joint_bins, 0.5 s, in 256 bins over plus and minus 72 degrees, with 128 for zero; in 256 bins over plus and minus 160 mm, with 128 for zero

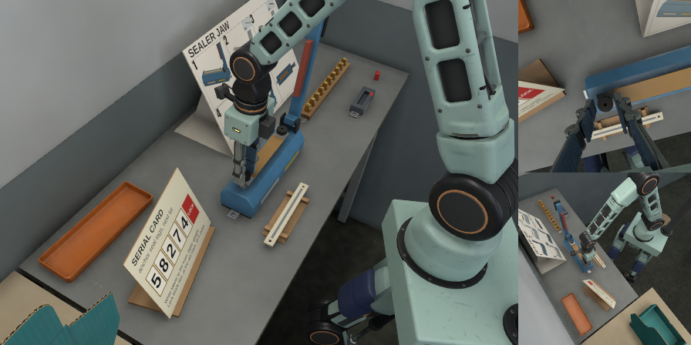R joints 41 28 8 119 -7 34 -2, 379 -233 113, 0 0 -100, -44 -90 0, 34. Torso joints 385. Base. Camera 359 462 841, -1 -69 -72, -99 -7 8

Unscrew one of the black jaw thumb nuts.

104 128 101 128 149 128 214 62 128 128 128 128
